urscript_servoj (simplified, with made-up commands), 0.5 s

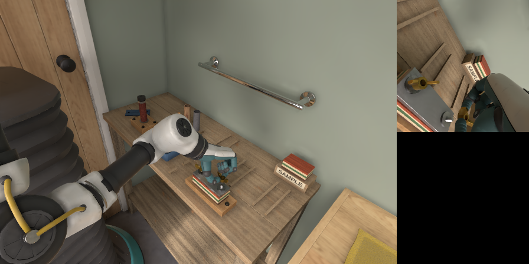R joints -21 31 108 -13 -59 28, 336 -460 95, -6 -44 -90, 97 -23 5, 4, tips 18 32 107, 18 59 108, 7 44 65, -10 42 58, -22 41 53. Torso joints 429. Base. Camera -67 -632 572, 68 44 -59, 57 -82 4
servoj([-0.3693, 0.5344, 1.8933, -0.2279, -1.0353, 0.4886])
rq_move(245)
set_thumb([0.018, 0.032, 0.107])
set_index([0.018, 0.059, 0.108])
set_middle([0.007, 0.044, 0.065])
set_ring([-0.010, 0.042, 0.058])
set_little([-0.022, 0.041, 0.053])
set_torso([0.429])
set_base([0.000, 0.000, 0.0000])

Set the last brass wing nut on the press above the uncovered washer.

servoj([-0.3845, 0.5383, 1.8935, -0.2335, -1.0326, 0.5045])
rq_move(249)
set_thumb([0.017, 0.032, 0.106])
set_index([0.018, 0.056, 0.106])
set_middle([0.007, 0.044, 0.067])
set_ring([-0.010, 0.041, 0.059])
set_little([-0.021, 0.041, 0.054])
set_base([0.000, 0.000, -0.0003])
